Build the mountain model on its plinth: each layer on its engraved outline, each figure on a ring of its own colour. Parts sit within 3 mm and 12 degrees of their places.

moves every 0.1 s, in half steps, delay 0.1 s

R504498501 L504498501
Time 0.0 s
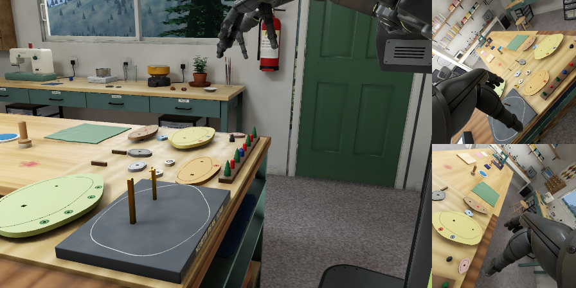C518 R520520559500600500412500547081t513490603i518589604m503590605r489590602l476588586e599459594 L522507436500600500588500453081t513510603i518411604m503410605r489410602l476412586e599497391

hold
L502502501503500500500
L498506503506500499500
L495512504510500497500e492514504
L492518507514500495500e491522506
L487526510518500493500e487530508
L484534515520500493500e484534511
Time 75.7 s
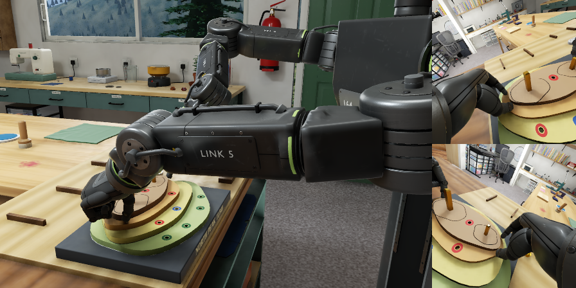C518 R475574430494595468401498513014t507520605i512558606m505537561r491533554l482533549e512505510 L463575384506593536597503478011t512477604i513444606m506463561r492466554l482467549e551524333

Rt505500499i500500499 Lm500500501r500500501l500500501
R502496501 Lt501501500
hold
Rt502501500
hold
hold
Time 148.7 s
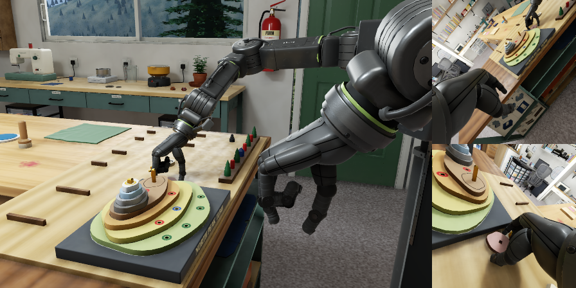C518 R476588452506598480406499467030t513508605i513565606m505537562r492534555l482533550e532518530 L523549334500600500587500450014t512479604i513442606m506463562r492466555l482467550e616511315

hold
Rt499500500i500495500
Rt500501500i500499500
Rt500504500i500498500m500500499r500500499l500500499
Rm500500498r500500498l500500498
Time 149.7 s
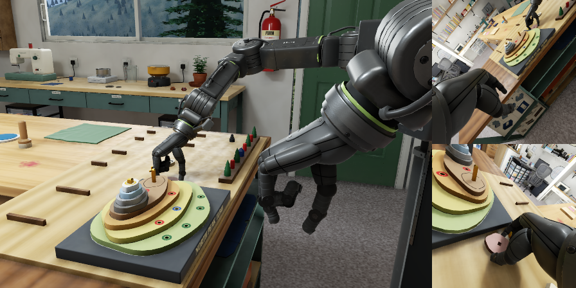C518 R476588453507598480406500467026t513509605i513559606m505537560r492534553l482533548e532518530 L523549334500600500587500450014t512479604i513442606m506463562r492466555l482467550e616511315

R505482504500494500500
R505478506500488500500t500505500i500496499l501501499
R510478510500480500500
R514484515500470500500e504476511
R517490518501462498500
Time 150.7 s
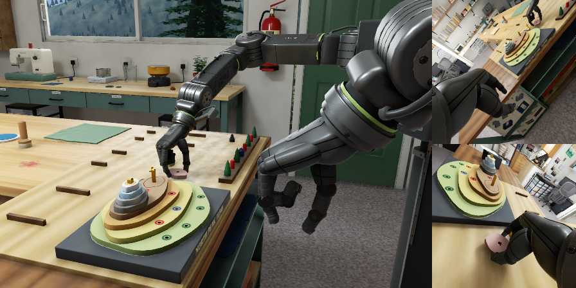C518 R480584457513598485423500436025t513510605i513559606m505537559r492534553l482534547e534513535 L523549334500600500587500450014t512479604i513442606m506463562r492466555l482467550e616511315

R513500512500470500500
R512502511501476498500
R508502509501482498500
R506508505
R505514504
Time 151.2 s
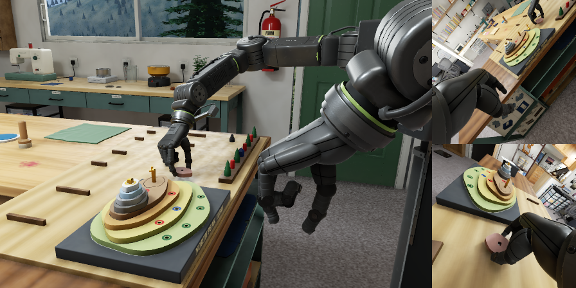C518 R483584460517598488438501421025t513510605i513559606m505537559r492534553l482534547e535517537 L523549334500600500587500450014t512479604i513442606m506463562r492466555l482467550e616511315

R503518502
R502520501
R502514501
hold
hold
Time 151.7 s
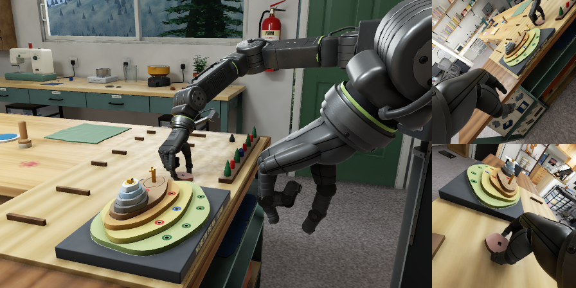C518 R483588460517598489440501420025t513510605i513559605m505537559r492534553l482534547e535519536 L523549334500600500587500450014t512479604i513442606m506463562r492466555l482467550e616511315

R502504501t500503500i500497500
R502508501t500501500i500499500
Rt500499500i500501500
Rt500499500i500502500
Rt500498500i500503500
R503508502498500499500t500497500i500504500
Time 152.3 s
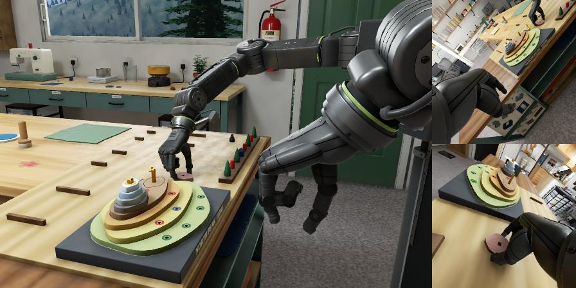C518 R483588460517598488440501420026t513509605i513558605m505537559r492534553l482534547e535519536 L523549334500600500587500450014t512479604i513442606m506463562r492466555l482467550e616511315

R502508504495500494500t500494500i500510501
R502508504490500487500i500514500m500500502r500500502l500500501
R501510506484500478500t499493500i499515500
R500510507477500470500i499516499m500500502l500499502
R500512507473500465500t499493499i499511499r500500501l500500501
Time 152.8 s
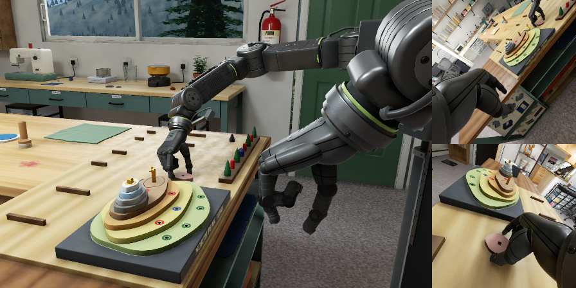C518 R483588460525595482440501420032t513508605i513568605m505537561r492534554l482533548e536522536 L523549334500600500587500450014t512479604i513442606m506463562r492466555l482467550e616511315

R501512508471500466500t499492499m500500501r500500501l500500501e498542483
R502512507471500466500t499499500i500497501l500500501
R504510508471500469500t499502500i500492501m500500499r500500499l501500500
R505510506476500472500t499503500m500500498l500500499
R505512504480500477500r500500498
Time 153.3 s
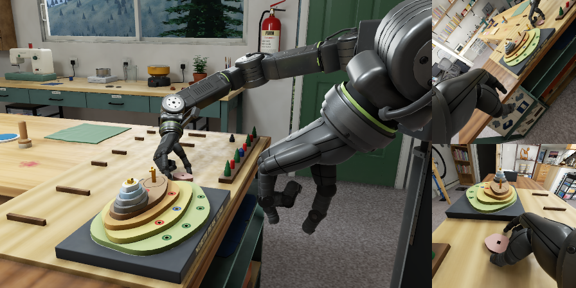C518 R483588461548581465440500420034t513508604i513573605m505537562r492534555l482533549e535529533 L523549334500600500587500450014t512479604i513442606m506463562r492466555l482467550e616511315

R504510501484500481500i500496500m500500498l500500499
R504510501488500486500i500496500l500500499e503534482
Re504524491
Rt499502500i500496500
R507508500498502499500
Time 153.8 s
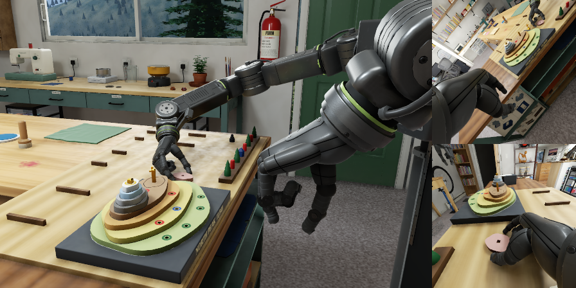C518 R483589462556571458440500420032t514509604i513571605m505537559r492534553l482533548e535535529 L523549334500600500586500450014t512479604i513442606m506463562r492466555l482467550e616511315

hold
hold
R508504499i500497500
R510502497t499501500m500500501
Rt499500500i500498500
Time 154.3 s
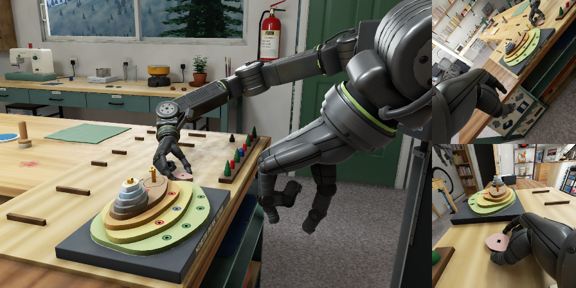C518 R483589462556571457440500420030t514510604i513570605m505537559r492534553l482533548e535536529 L523549334500600500587500450014t512479604i513442606m506463562r492466555l482467550e616511315

R507504498500502500500l501500501
Rm500500501r500500501
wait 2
R504502498
R504500498501498498500t499502500i499497500
Rt499503500
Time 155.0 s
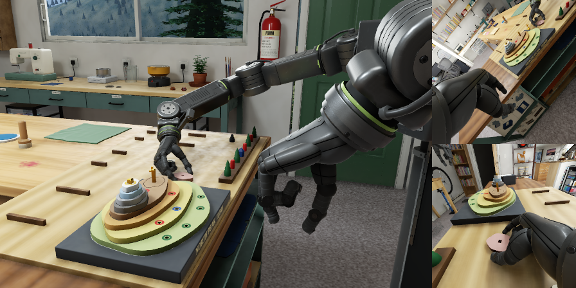C518 R483589462556571457439500421030t514510604i513568605m505537561r492534554l483533549e535535530 L523549334500600500587500450014t512479604i513442606m506463562r492466555l482467550e616511315

Ri500496500m500500499r500500499l500500499
hold
Rt500502500i500496500
Rm500500499
Rt500502500i500497500r500501499
Rt500502500i500496500
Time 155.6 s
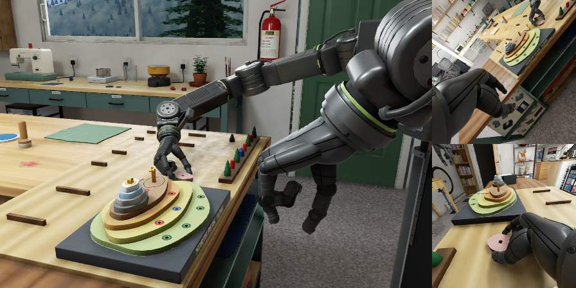C518 R484589461557571458440500420026t513513604i513566605m505537560r492534553l482533548e535535530 L523549334500600500587500450014t512479604i513442606m506463562r492466555l482467550e616511315

Rt500502500
Rt500503500i500495499l500500499
R503500500t500504500i500494499m500500499r500500499
hold
R502498501
Rm500500499
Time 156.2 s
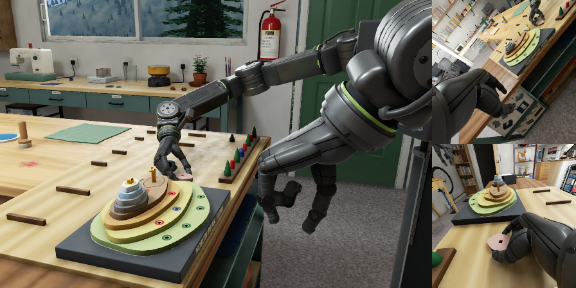C518 R484589461557571458440501420023t513515604i513564605m505537558r492534552l482533547e535535530 L523549334500600500587500450014t512479604i513442606m506463562r492466555l482467550e616511315

Rt500504500
hold
hold
R503494500504502508500
R504490498509502514500
R506484499518502523500
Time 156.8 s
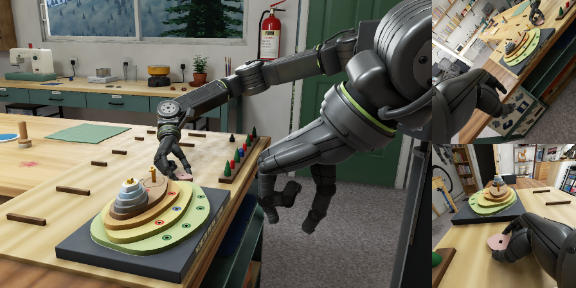C518 R484588461555572458439500421023t513515605i513564605m505537558r492534552l482533547e535535530 L523549334500600500587500450014t512479604i513442606m506463562r492466555l482467550e616511315

R506480499523502530500
R507480498527502535500
R507482498528502536500
R507482498528500536500
R507484498528500536500e499450512
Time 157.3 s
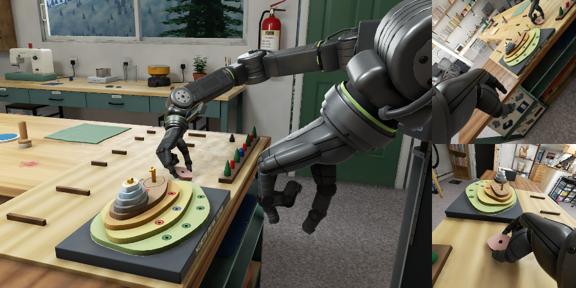C518 R484585461536589473438501422023t513515605i513564605m505537558r492534552l482533547e537527536 L523549334500600500587500450014t512479604i513442606m506463562r492466555l482467550e616511315

R508486496528500536500e498446509
R508486496527500537500
R508488496527498537500
R508488496528498536500
R508490496530500537500
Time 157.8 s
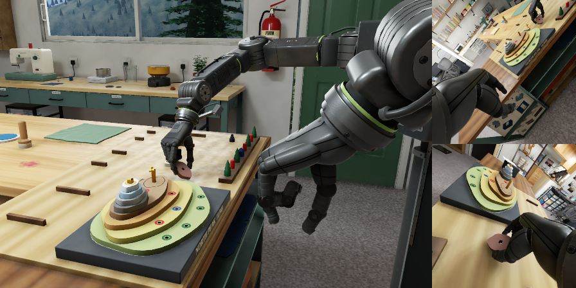C518 R484583461510599492438500422023t513515605i513564605m505537558r492534552l482533547e537517539 L523549334500600500587500450014t512479604i513442606m506463562r492466555l482467550e616511315

R508492496530500537500
R508494496530500537500t499505499
R508494496528500536500
R506496495527500537500
R505498496529500539500
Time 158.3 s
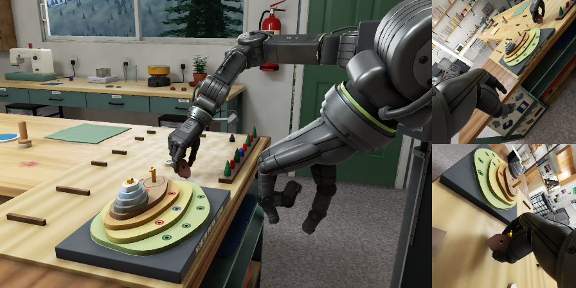C518 R485582460483598514438501422022t512515604i513564605m505537558r492534552l482533547e536513537 L523549334500600500587500450014t512479604i513442606m506463562r492466555l482467550e616511315

R505500496529500539500
R507502498530500537500
R505504496528500536500
R507506498527500535500e483512470
R505506496523500530500
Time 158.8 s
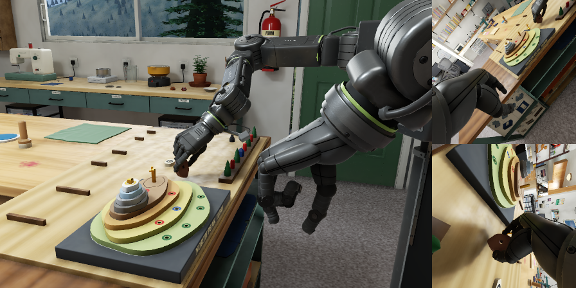C518 R485582460458584534438500422022t512515604i513564605m505537558r492534552l482533547e533516533 L523549334500600500587500450014t512479604i513442606m506463562r492466555l482467550e616511315

R505506496518500526500
R506506499516500519500
R504504501511500516500t501504500
hold
hold
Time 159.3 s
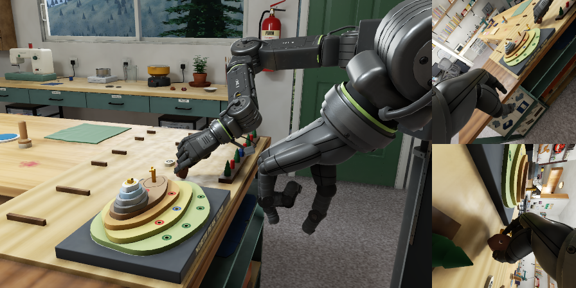C518 R485583460445572543438500422023t512515605i513564605m505537558r492534552l482533547e530518528 L523549334500600500587500450014t512479604i513442606m506463562r492466555l482467550e616511315

R502500501
hold
hold
R502500501
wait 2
Rt500503499i500497500
Rt500501500i500499500
Rt500499500i500501500
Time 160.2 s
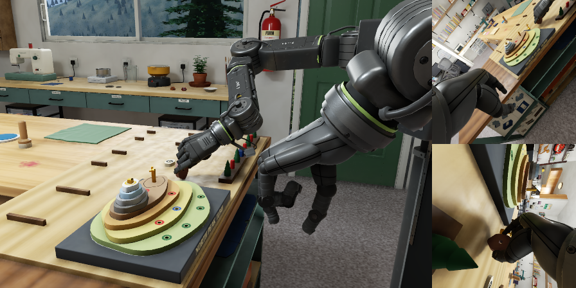C518 R485583460445571544438500422023t512515605i513564605m505537558r492534552l482533547e530519527 L523549334500600500587500450014t512479604i513442606m506463562r492466555l482467550e616511315

Rt500498500i500501500
Rt500498500i500502500
Rt500497500i500503500
Rt500497500m500500501r500500501
Ri500501500m500500503r500500502l500500501
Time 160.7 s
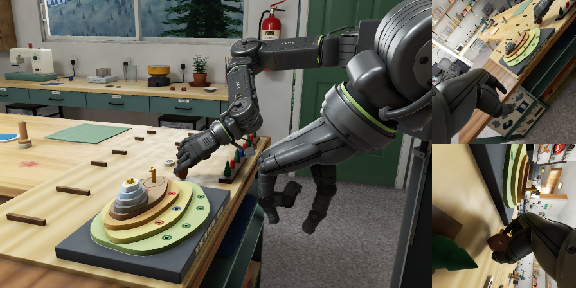C518 R485583460445571544438500422026t512513605i512566605m505537558r492534552l482533547e530519527 L523549334500600500587500450014t512479604i513442606m506463562r492466555l482467550e616511315

Rm500500504
Rl500499502
Rm500500502r500500502l500500501
Rl500500501
Rl500500501
hold
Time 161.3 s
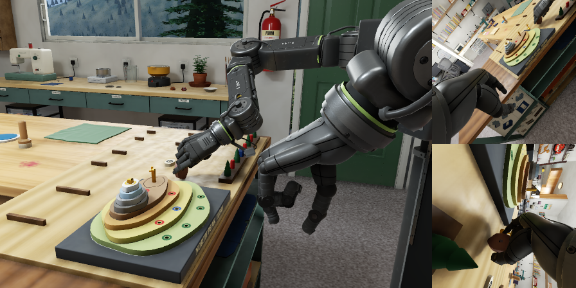C518 R485583460445571544438500422029t512511605i512567605m505537562r492534555l482533549e530519527 L523549334500600500587500450014t512479604i513442606m506463562r492466555l482467550e616511315

hold
R500500503495500494500
R499498504490500487500
R498496506482500477500
R498496506477500470500
R496494505473500465500
R495494506472500464500
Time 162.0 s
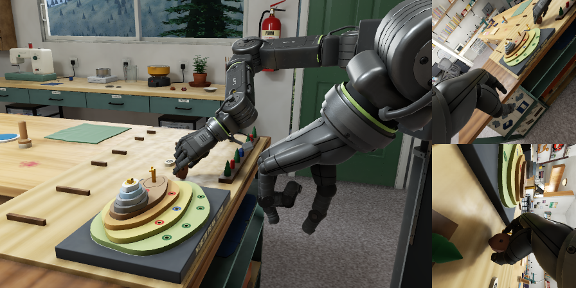C518 R485583460453580537438500422029t512511605i512567605m505537562r492534555l482533549e532518531 L523549334500600500587500450014t512479604i513442606m506463562r492466555l482467550e616511315

R495494506470500463500e514480525
R495496506470500463500e512480521
R495496506469500465500e510482517
R495496506469500465500
R495496506470500463500
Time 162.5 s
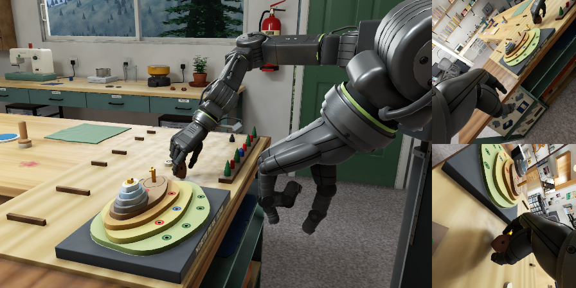C518 R485583460478596519438501421029t512511605i512567605m505537562r492534555l482533549e535514536 L523549334500600500587500450014t512479604i513442606m506463562r492466555l482467550e616511315

R495496506470500463500
R494496505470500463500
R494496505471502466500
R494498505471502466500
R496500505470500463500
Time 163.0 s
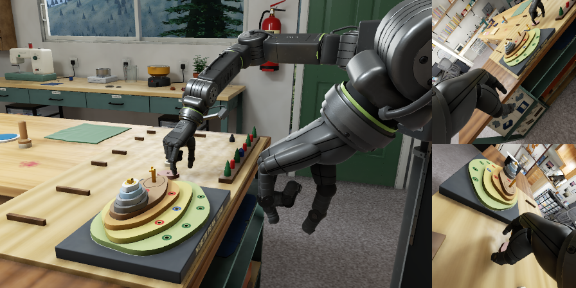C518 R484583461505600498438501421029t512511605i512567605m505537562r492534555l482533549e536513538 L523549334500600500587500450014t512479604i513442606m506463562r492466555l482467550e616511315

R496500505470500463500
R498500506470500463500
R498500506469500465500
R496500505469500465500
R496500505471500466500
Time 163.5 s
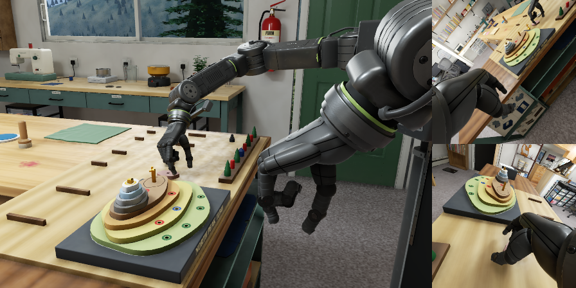C518 R484583461531592477438501421029t512511605i512567605m505537562r492534555l482533549e536521538 L523549334500600500587500450014t512479604i513442606m506463562r492466555l482467550e616511315

R496500505472500467500
R498500503475500469500
R499502502479500474500
R500500503484500481500
R500500503490500487500
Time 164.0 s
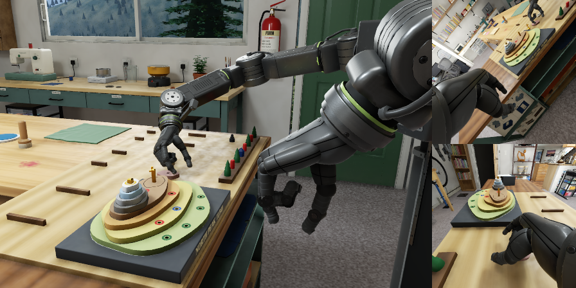C518 R483583461552576460439500421029t512511605i512567605m505537562r492534555l482533549e535529533 L523549334500600500587500450014t512479604i513442606m506463562r492466555l482467550e616511315

hold
R502500501497500498500
hold
hold
hold
